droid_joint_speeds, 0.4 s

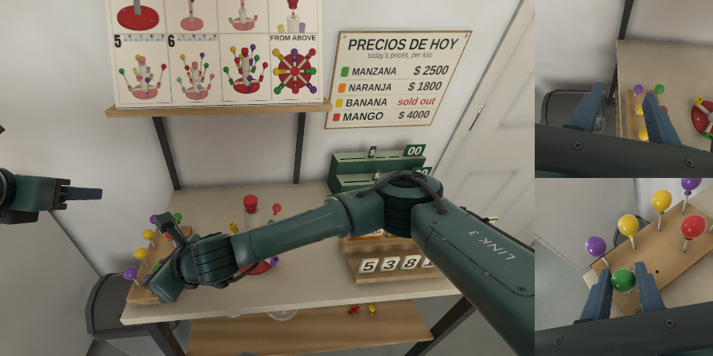R joints 80 6 -103 103 -145 43 59, 399 196 78, 35 69 -63, 89 -45 0, 27. L joints 74 87 -65 130 -113 55 39, 470 316 236, 75 -16 -64, -20 -98 1, 46. Torso joints 375. Base. Head -5 35. Camera 117 -7 500, 81 -7 -58, -8 -100 0

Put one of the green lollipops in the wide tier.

[0.01, 0.00, 0.01, 0.00, 0.02, 0.00, 0.00, 0.82, 0.00, 0.00, 0.00, 0.00, 0.00, 0.00, 0.00, 0.58, 0.000, 0.000, 0.000, 0.000, 0.00, 0.00]
